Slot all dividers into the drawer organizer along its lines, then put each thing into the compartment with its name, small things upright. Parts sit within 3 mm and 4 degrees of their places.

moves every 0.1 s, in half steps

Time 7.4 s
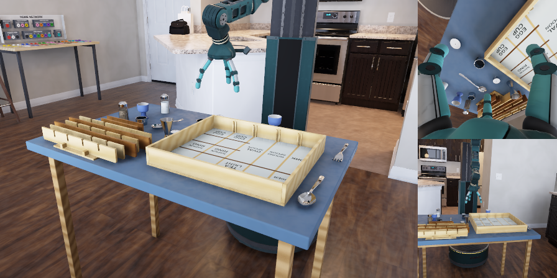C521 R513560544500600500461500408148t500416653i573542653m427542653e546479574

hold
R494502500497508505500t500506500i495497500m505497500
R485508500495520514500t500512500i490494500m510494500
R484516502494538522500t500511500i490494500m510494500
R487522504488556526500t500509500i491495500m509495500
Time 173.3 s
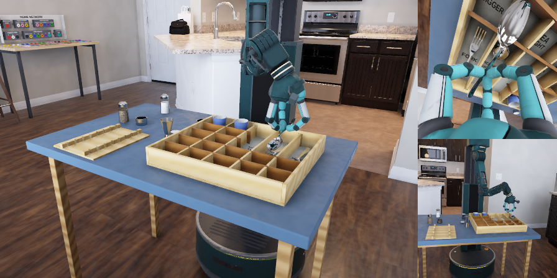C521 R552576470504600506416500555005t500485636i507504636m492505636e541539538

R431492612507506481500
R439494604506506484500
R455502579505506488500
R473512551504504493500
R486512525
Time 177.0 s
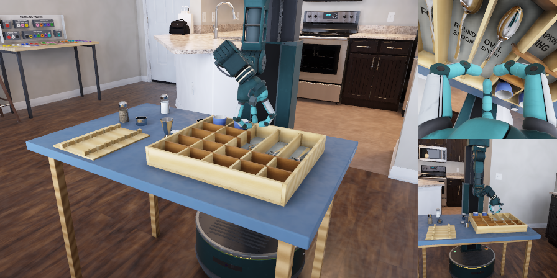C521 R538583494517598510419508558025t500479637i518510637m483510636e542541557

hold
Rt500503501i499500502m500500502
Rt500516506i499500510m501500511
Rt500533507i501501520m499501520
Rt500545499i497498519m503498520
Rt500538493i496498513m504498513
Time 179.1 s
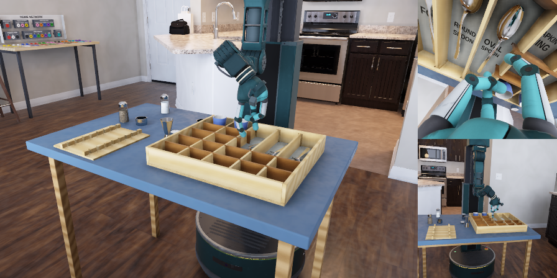C521 R538583494517598510419508558046t500528618i541523659m484509662e542541557

Rt500501491i508505496
Rt500501492i506503496
R489500505500504500500i502501497
R470498512498512501500i498499497
R448488529496524501500t500500499
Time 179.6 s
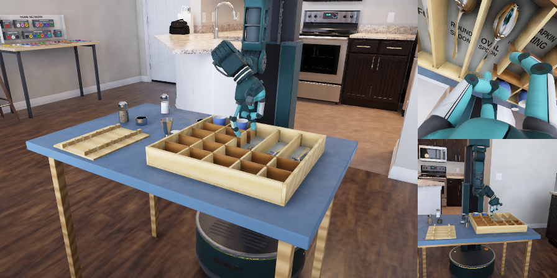C521 R535583496517598509422508561051t500530607i547527653m484509662e542541558

R426472549496536501500
R419464566497546503500
R420466580497552505500
R431476589498554507500
R440488591500554506500
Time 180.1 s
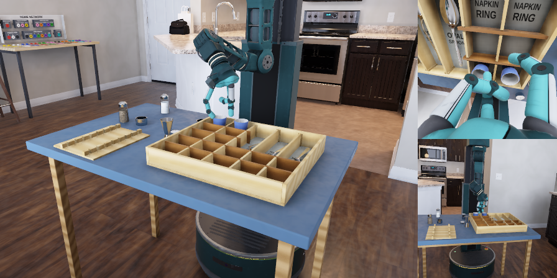C521 R516575513516599497453510588050t500529607i545526652m484509662e550541564

R448498591502556506500
R453504592504556505500
R458510595505556503500
R460516594506556498500
R470524595505556496500
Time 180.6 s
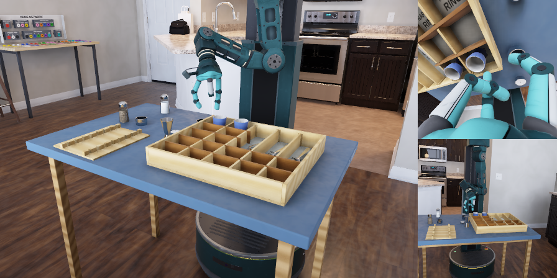C521 R503577537511599491502509600050t500530606i545526652m484509662e560540559

R485530595505554496500
R505534592506548500500
R526536586509544504500
R540532578512538505500
R545524566512530505500
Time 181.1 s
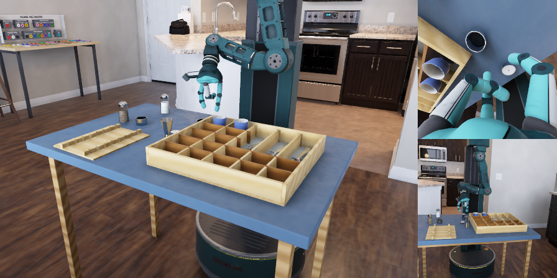C521 R506585560507599492543504590050t500530606i545526652m484509662e564538546

R540522549509522504500
R532524533507514502500
R519520517504506501500
R508510508
R502504501502500499500
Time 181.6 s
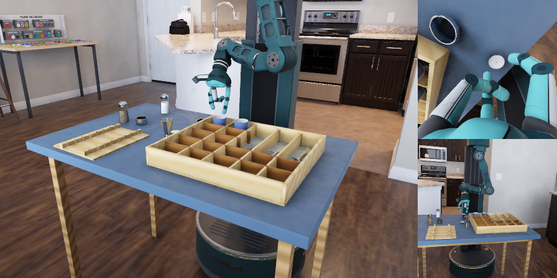C521 R512590568504600496553502585050t500529607i545526652m484509662e563536536

hold
hold
R504516499500498500500
R506532498500496500500
R504536499
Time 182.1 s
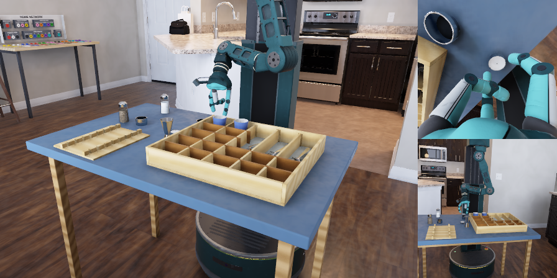C521 R513593568504600496552501585050t500530607i545526652m484509662e564536536

R502530499
R500518500t500500499
hold
hold
Rt500500501
Ri496498500
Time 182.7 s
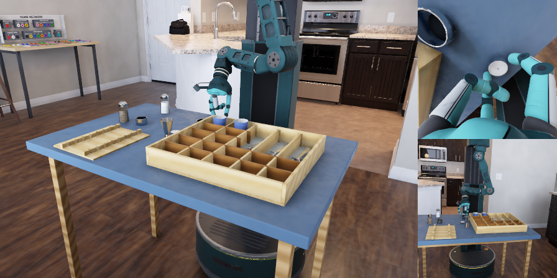C521 R513597568504600496552501585050t500530606i545526652m484509662e564536536

hold
hold
Rt500500499i497498501
hold
Ri497498500
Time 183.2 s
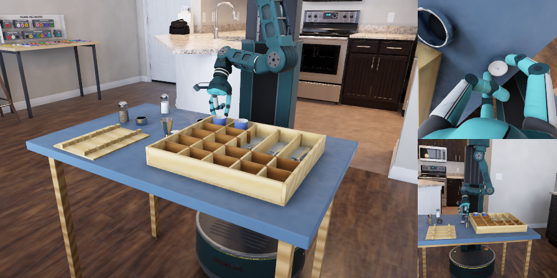C521 R513597568504600496552501585046t500530606i540523653m484509662e564536536

Rt500500501i496498500
Rt500500501
Ri497498500
Ri497498500
Rt500500499i497498500
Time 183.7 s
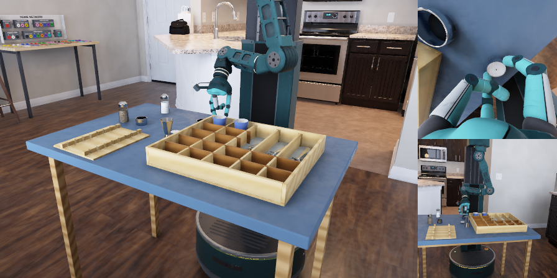C521 R513597568504600496552501585043t500530607i536521653m484509662e564536536

Ri497498500
Ri497498500
R500498500t500500501
R500482500
R495466497500498500500m502499499
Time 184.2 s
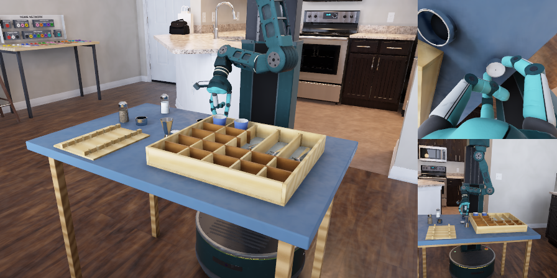C521 R513595568504600496552501585043t500530607i534520653m483510662e564536536

R482460486498494499500i499500500
R465464472495486495500t500500499i499500500
R452468453492480494500
R443470437493476496500
R441468421492474500500
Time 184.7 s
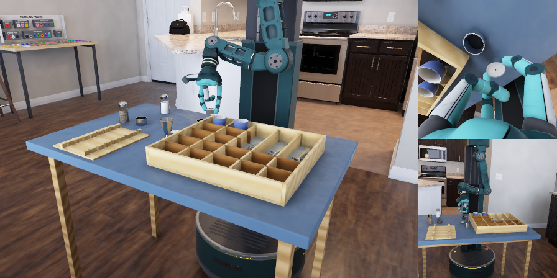C521 R502586557508599493538503593043t500530606i535520653m484509662e564538548

R444466410493472506500
R460466399494474510500
R477472392495476514500
R495480391495478514500
R508488392495478514500
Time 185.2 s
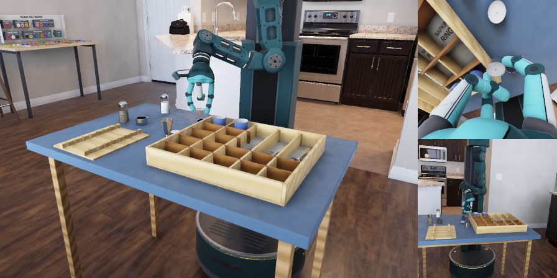C521 R495579529501600491515508599043t500530606i535520653m484509661e560540561

R517494389494478510500
R525500387495476505500
R530502382498474501500
R537502378499472496500
R543500376500474494500
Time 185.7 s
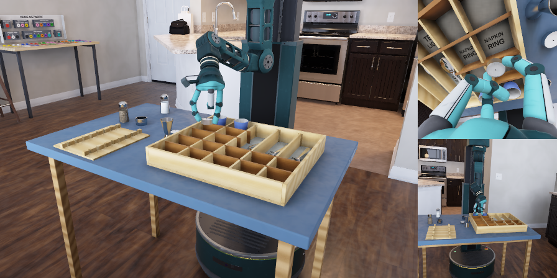C521 R503578498502600491491509599042t500530606i535520653m484509662e549541565

R547496377502478493500
R549494377505482495500
R547496377505486496500
R544500382508488500500
R541504393508490500500
